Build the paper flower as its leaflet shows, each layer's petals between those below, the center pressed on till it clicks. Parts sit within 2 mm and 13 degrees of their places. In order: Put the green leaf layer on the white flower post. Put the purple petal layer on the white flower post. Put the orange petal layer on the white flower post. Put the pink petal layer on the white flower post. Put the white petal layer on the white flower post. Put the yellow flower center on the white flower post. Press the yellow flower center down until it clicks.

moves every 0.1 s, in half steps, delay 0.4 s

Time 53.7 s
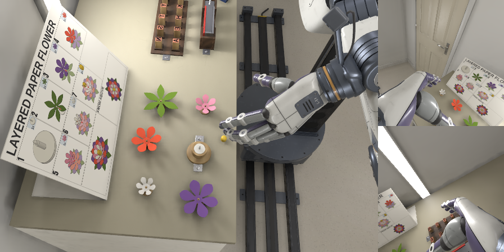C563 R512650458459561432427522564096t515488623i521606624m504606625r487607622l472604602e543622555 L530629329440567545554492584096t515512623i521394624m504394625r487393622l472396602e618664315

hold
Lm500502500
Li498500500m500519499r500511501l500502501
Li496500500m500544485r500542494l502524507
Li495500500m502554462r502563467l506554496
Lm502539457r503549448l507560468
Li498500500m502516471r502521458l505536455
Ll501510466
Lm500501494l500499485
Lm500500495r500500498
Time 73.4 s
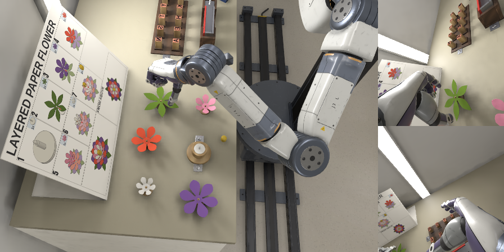C563 R512650458459561432427522564096t515488623i521606624m504606625r487607622l472604602e543622555 L490695378472594481558500419046t515495625i515412626m506456574r490460566l478461559e577686329

hold
hold
L500508500t500499500i500501500
L500516500t500496500i500503500
L500528500500502500500t501485500i501514500m500500498r500499498l501499498
L499530498t500495500i500504500m499500500r499500500l501500500
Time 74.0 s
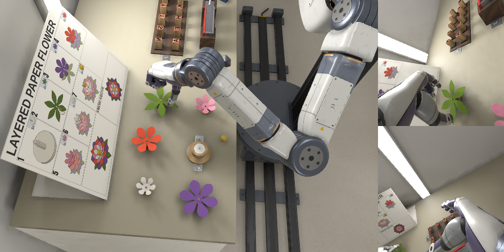C563 R512650458459561432427522564096t515488623i521606624m504606625r487607622l472604602e543622555 L489698379472594481560501420046t515495625i515412626m506456574r490460566l478461559e578688330

L500530500t500503500i500496500m500500501r500500501
L500526500e510514507
L500520500
L500514500
hold
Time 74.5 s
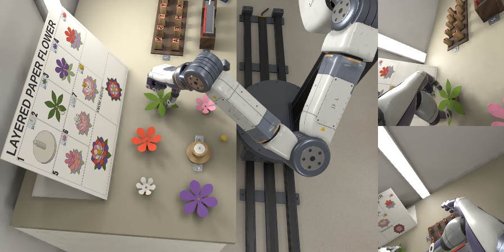C563 R512650458459561432427522564096t515488623i521606624m504606625r487607622l472604602e543622555 L489703379472594481559501419031t515485625i515421626m506456573r490460565l479461558e579689331

hold
L500500500
hold
hold
Lt500496500i500503500
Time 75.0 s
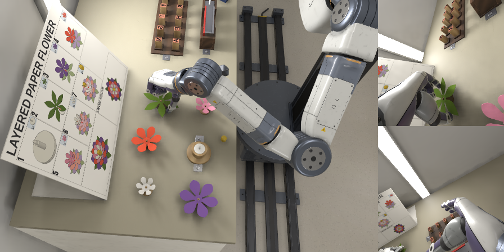C563 R512650458459561432427522564096t515488623i521606624m504606625r487607622l472604602e543622555 L489707379472594481559501419042t515492625i515414626m506456574r490460566l479461559e581691332

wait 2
Lt500497500i500503500
Lt500502500
Lt500501500i500499500
Lt500498500i500501500m500500498r500500499l500500499
Li500502500m500500497r500500497l500499498
Lm500500497
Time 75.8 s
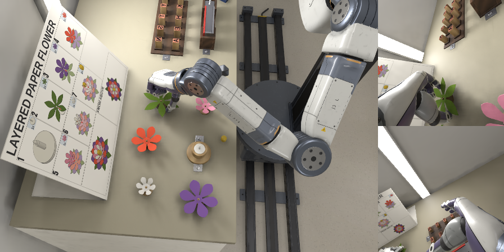C563 R512650458459561432427522564096t515488623i521606624m504606625r487607622l472604602e543622555 L489707379472594481559501419037t515489625i515417626m506456574r490460566l479461559e581691332

Lt500497500i500503500m500500497r500500497l500499498
Lr500499498
Ll500500499
Lt500497499
hold
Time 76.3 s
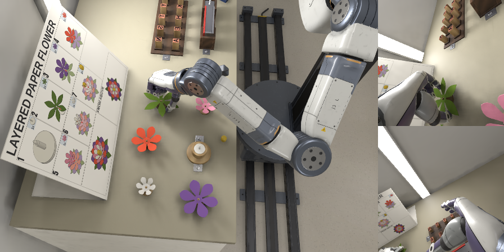C563 R512650458459561432427522564096t515488623i521606624m504606625r487607622l472604602e543622555 L489707379472594481559501419037t515489625i515418626m506456572r490460564l479460558e581691332

L500498500t501497500i501503500
hold
L500496500
L500496500t500496500i500503500
L500494500
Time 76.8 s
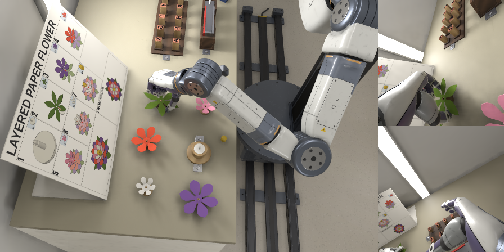C563 R512650458459561432427522564096t515488623i521606624m504606625r487607622l472604602e543622555 L489707379472594481559501419035t515488624i515418626m506456570r490459562l478460556e581691332

hold
L500496500
Lt500496499i500503499
hold
hold
